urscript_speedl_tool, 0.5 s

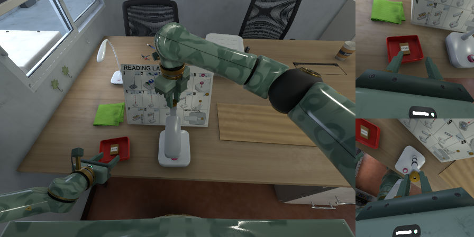R -15 402 367, 0 100 0, 65 0 76, 25. L -271 581 235, 15 64 75, 98 -1 -19, 58. Base. Head 0 54. Camera 682, 0 81 59, 100 0 0

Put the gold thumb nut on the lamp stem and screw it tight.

speedl(in_tool([0.000, 0.000, 0.000, 0.00, 0.01, 1.75]), a=5) # right
rq_move(255) # right
speedl(in_tool([0.000, 0.000, 0.000, 0.00, 0.00, 0.00]), a=5) # left
rq_move(120) # left
set_base([0.000, 0.000, 0.000])
set_head([0.00, 0.00])
